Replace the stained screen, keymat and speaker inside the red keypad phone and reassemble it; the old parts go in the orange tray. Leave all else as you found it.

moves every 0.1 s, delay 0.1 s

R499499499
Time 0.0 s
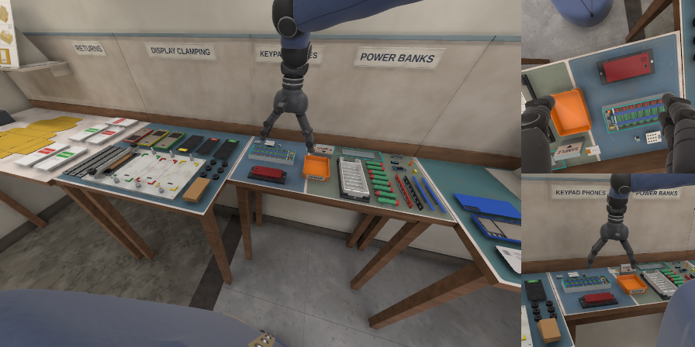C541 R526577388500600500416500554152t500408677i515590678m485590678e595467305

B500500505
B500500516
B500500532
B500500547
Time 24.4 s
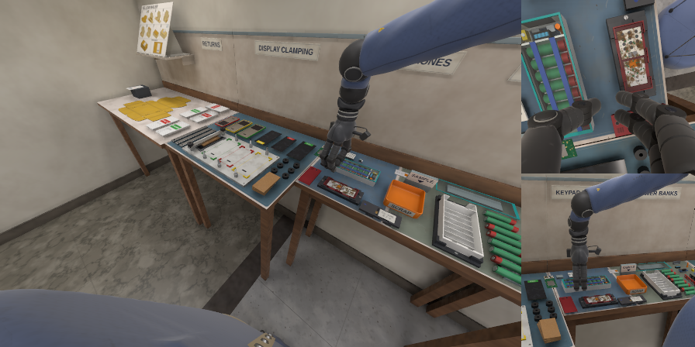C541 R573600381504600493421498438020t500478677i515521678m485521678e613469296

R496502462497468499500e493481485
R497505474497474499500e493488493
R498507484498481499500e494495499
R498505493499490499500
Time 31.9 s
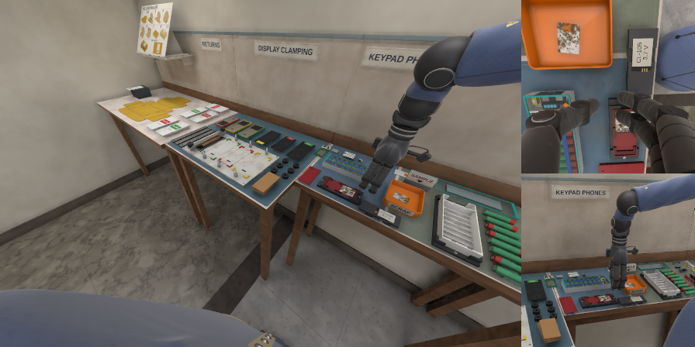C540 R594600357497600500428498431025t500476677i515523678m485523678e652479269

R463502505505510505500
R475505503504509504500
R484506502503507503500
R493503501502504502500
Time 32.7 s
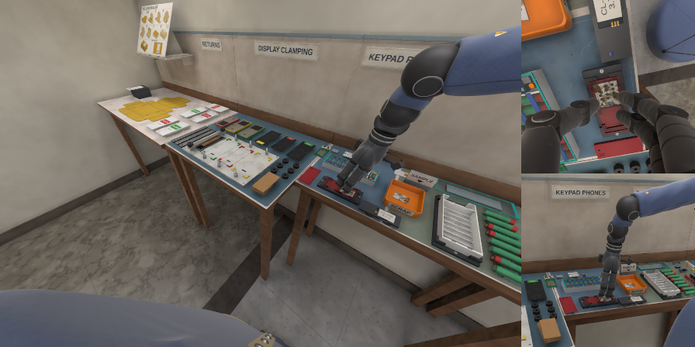C540 R580603359490599508418497443025t500476677i515523678m485523678e653485272

R499510500
R499506499
R498502499
hold
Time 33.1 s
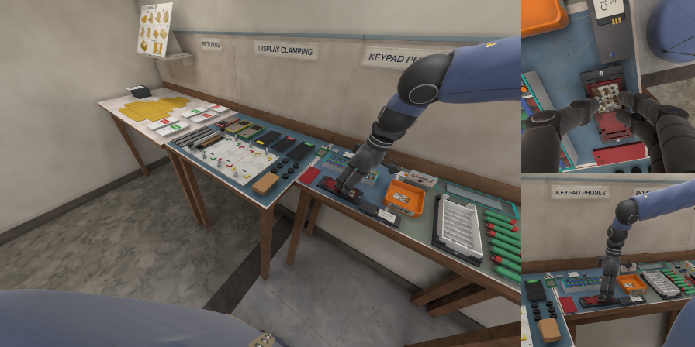C540 R580607359490599508418497443025t500475677i515523678m485523678e654487273

R499500500t500501500i500496500m500495500
Ri500495500
Rm500495500
Ri500494500m500497500
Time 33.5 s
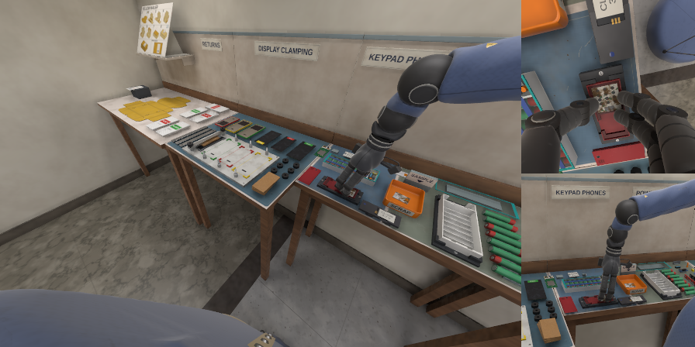C540 R580606359490599508418496443024t500475677i515523678m485519678e654487273

Rt500504499i500498499m500499499
Rt500507498i500496499m500497499
Rt500510497i500493498m500495498
Ri500492498
hold
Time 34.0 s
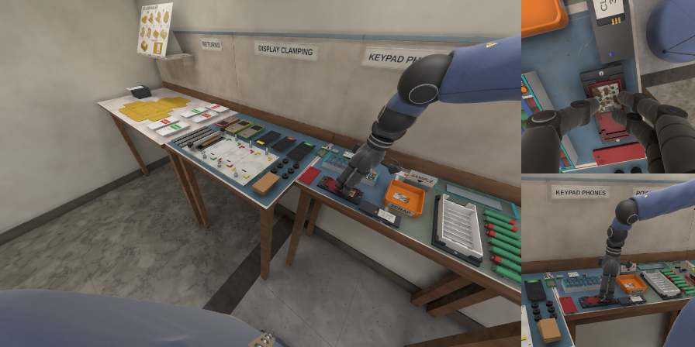C540 R580606359490599508418496443021t500476677i515523679m485515677e654487273

hold
R498498499
R498496499
R499493499
R499490499t500508497i500495498
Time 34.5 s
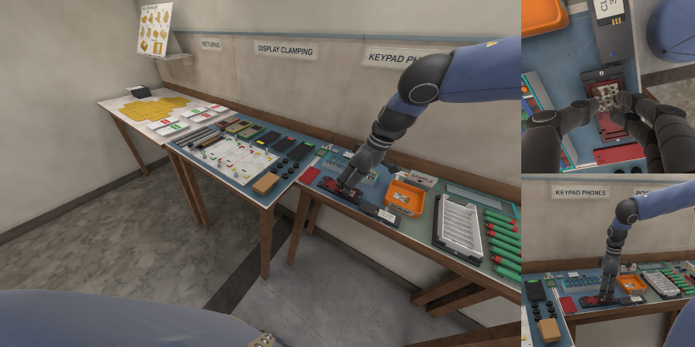C541 R580606359490599508418496443018t500476677i515521678m485513676e654487273

R503485499500499500500t500504498m500501500e500492493
R509482499500498500500
R523483497500497500500
R537488494500497500500
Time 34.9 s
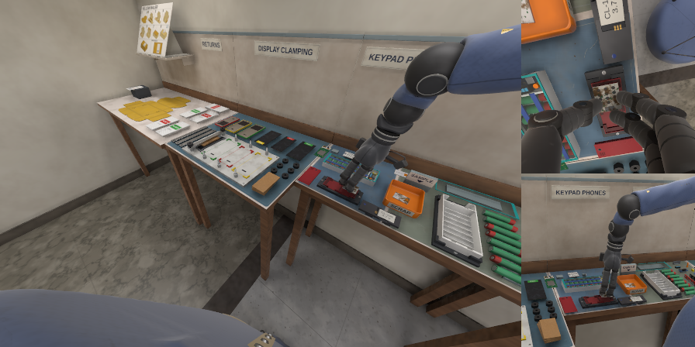C540 R582601359490599508419497442014t500480676i515521678m485513676e654484270

R548493492500496499500m500499500e518502471
R552498492500496499500e517503471
R553499492500496499500t500504499i500494498e517504471
R552499492500496499500e516505473
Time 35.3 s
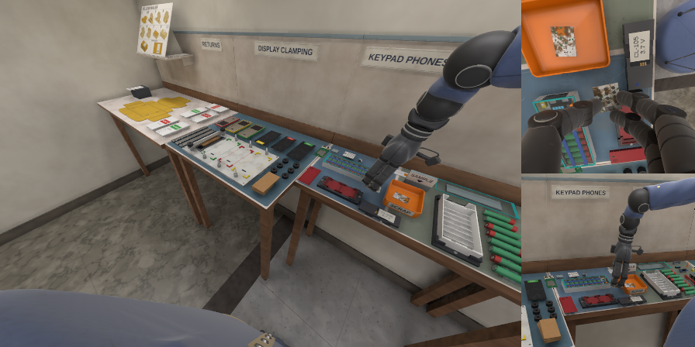C540 R600598356490599508422497437014t500480675i515521678m485513676e661484258

R546499493500496499500e513505478
R539501494500497499500e510505483
R527503496500498499500t500504498e507505490
R516504497500498499500e505505496
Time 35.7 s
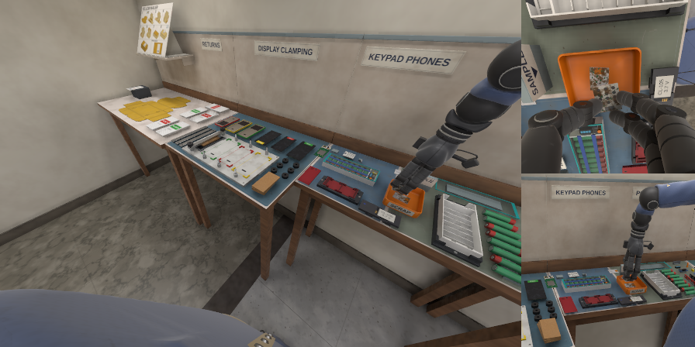C540 R621598353489599507426497433014t500480676i515521678m485513676e666486247

R507503498e503504499
hold
hold
hold
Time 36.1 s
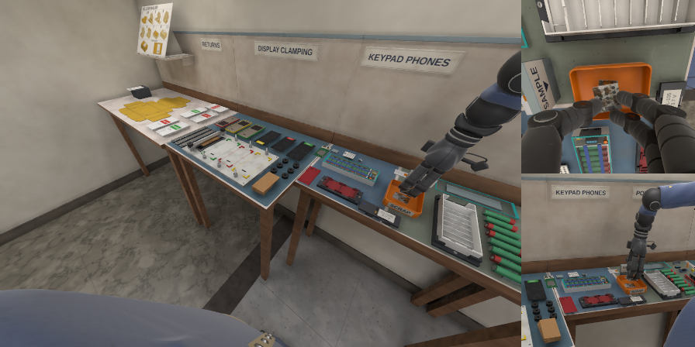C540 R625600352489599507427497432014t500480675i515521678m485513676e668487246

R499503500
R499508500499500500500
R498513500
R498514500
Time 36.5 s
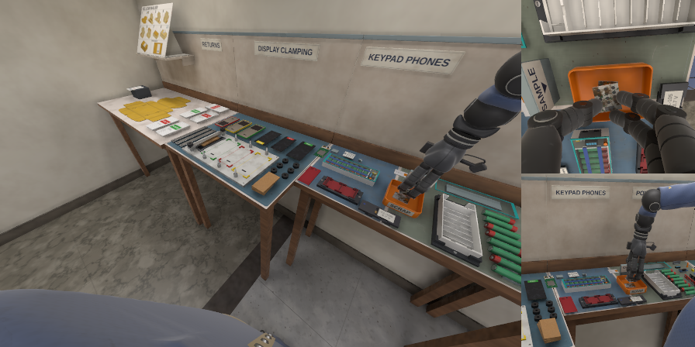C540 R625602352489599506427497432014t500480675i515521678m485513676e668488247

R499511500
R499506500
R499503499
R498502499
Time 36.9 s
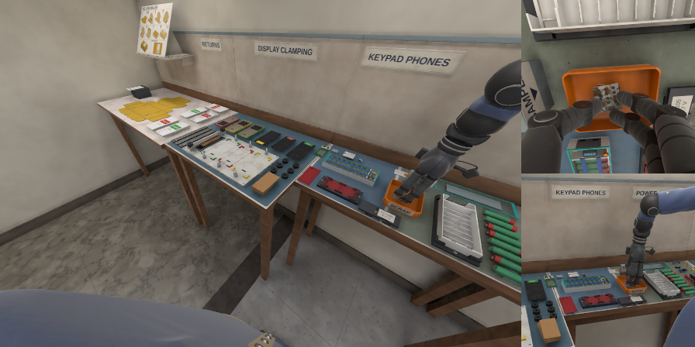C540 R625607353489599506427496432014t500480675i515521678m485513676e669490248

Rt500502499i500496498m500502500
R499499500t500498500i500499499m500507501
Rt500496501i500502500m500510502
Rt500496501
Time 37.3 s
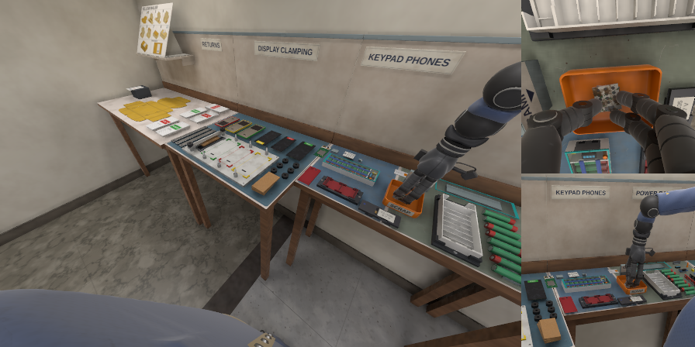C540 R625608352489599506427496432016t500480675i515521678m485515676e669491248

hold
hold
hold
R499493500
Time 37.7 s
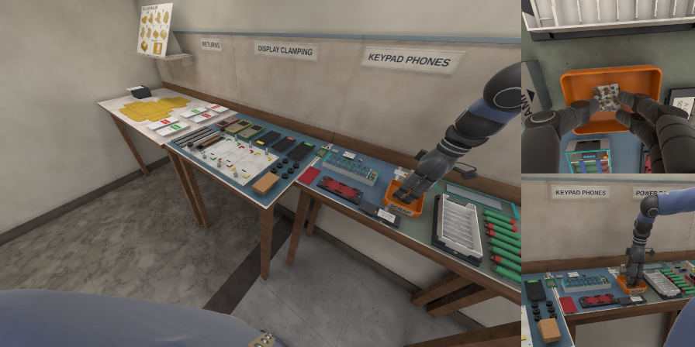C540 R625608352489599506427496432024t500476676i515523678m485522678e669491248

R499486500e498494497
R498480500e496490496
R498476500500501500500t500496500i500503500m500504500e496490496
R501473504500507500500e495490498
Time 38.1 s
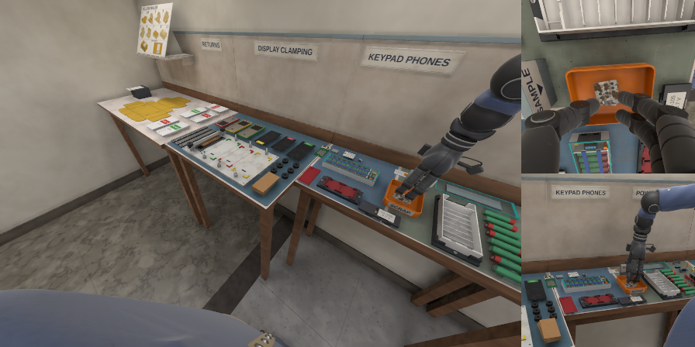C540 R625602352489599506427497432024t500476676i515523678m485523678e668488247

R505472509499514499500t500497500i500503500m500503500e494491502
R511478520498521499500e491495513
R517484531498526498500
R520493537497530498500
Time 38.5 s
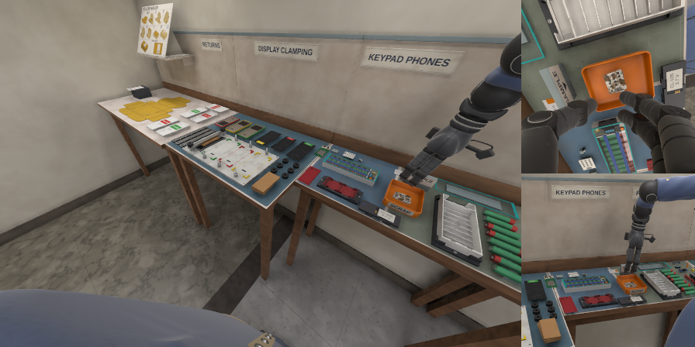C540 R629592359492599507413496451031t500472676i515526678m485526678e665483248

R522497539497534498500
R522500538498535499500e488510535
R521501538498534499500
R520508535498534499500
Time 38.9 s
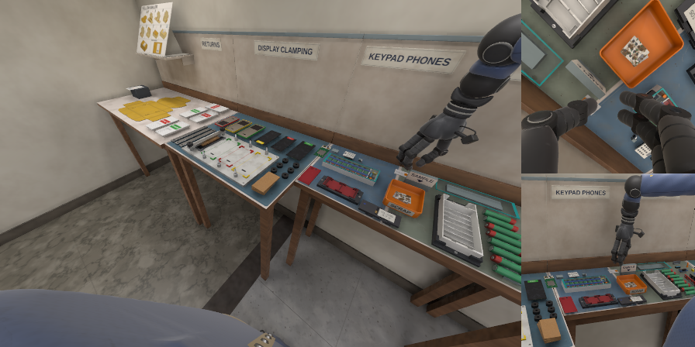C540 R639591375496600505400496498031t500472676i515526678m485526678e660486262

R518517532498534499500
R512525520498532499500e495523528
R505528510498529500500e494512519
R500523503499524500500e497508511
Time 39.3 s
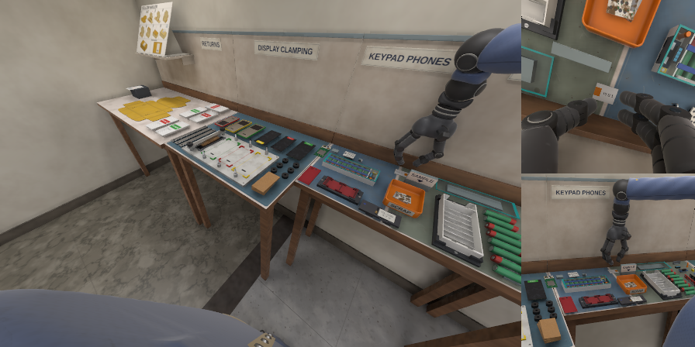C541 R646599386498600502411497546031t500472676i515526678m485526678e656493275

R498515500499518500500
R499507499500510500500
hold
hold
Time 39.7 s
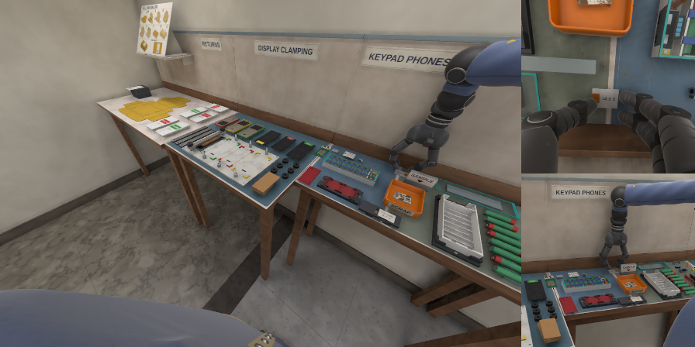C541 R646605386498600502423497564031t500472676i515526678m485526678e655496278

hold
hold
R499502499
R499505499500499500500
R500506499
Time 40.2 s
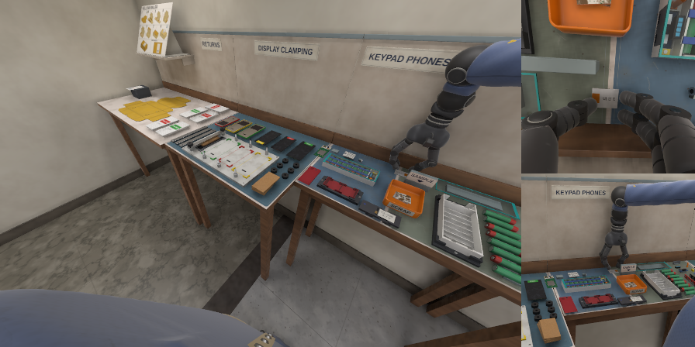C541 R646606386498600502423497564031t500472676i515526678m485526678e656497278

R500506499500499499500
R499506499
R498505500
R499502500
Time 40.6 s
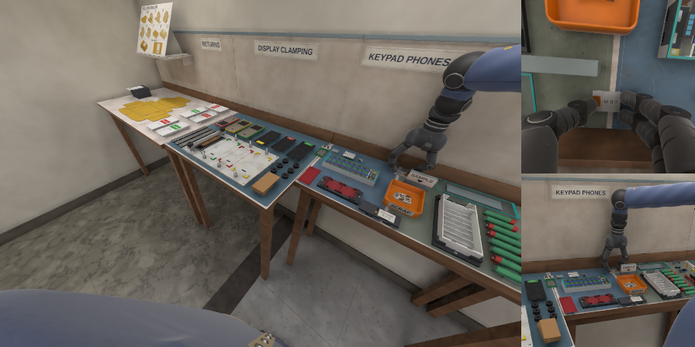C541 R646609386498600502422498563031t500472676i515526678m485526678e656498278

hold
Rt500503501i500496500m500495500
Rt500504501i500495500
Ri500495500m500495500
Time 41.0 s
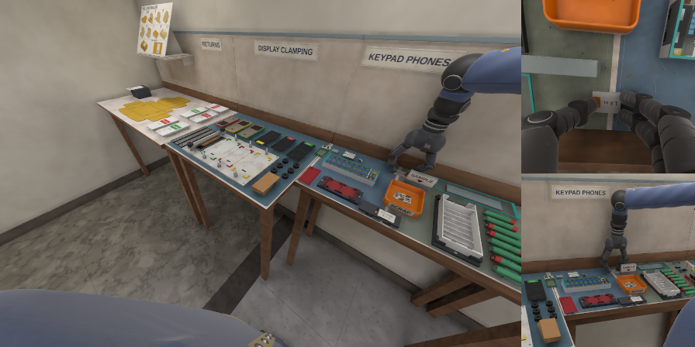C540 R647610386499600501422498563029t500473677i515525678m485524678e656499279

Rt500502500i500499500m500499500
Rt500506498i500497499m500496499
Rt500510496i500493497m500493497
Rt500512496i500491497m500491497
Rm500491497
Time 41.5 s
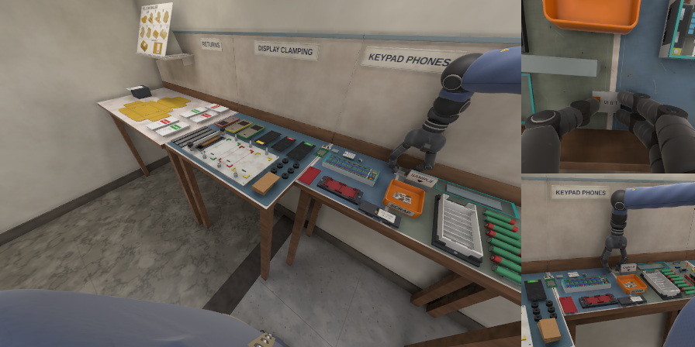C540 R647610386499600501422498563023t500477676i515522678m485522678e656499279

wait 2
R499498499
R499494499
R498486499
R495478499
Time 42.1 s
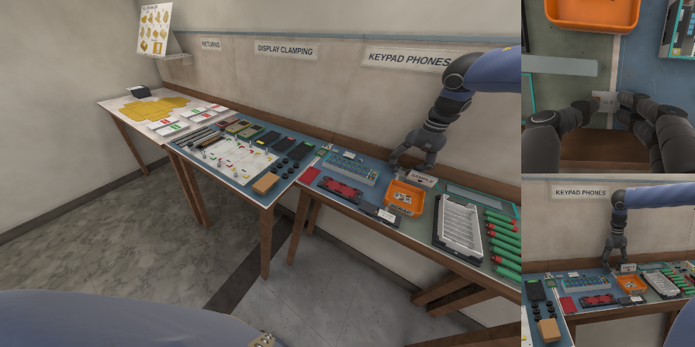C541 R646609386499600502422498563023t500476676i515522678m485522678e656498278

R486473497
R475472495e493485498
R462479492e493487499
R450488490e490485501
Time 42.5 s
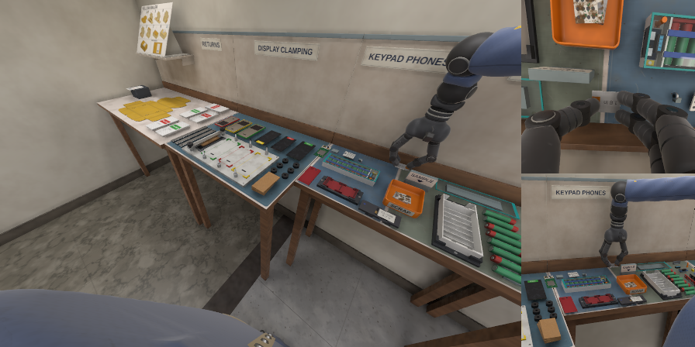C541 R639598385499600502422498563023t500476676i515522678m485522678e655493276

R446496488499500501500e487483502
R444498488e489488504
R444499488e493496506
R445499488500501501500e494499507
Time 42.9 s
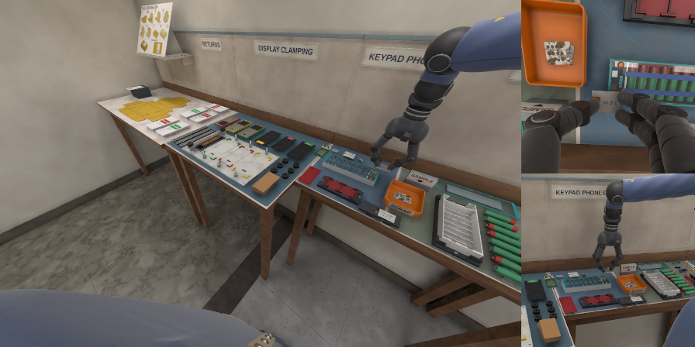C540 R617597380499600502422498563023t500476676i515522678m485522678e650485276

R445499488e493500508
R445498488e491500511
R444498488e489500513
R446500488e488500514
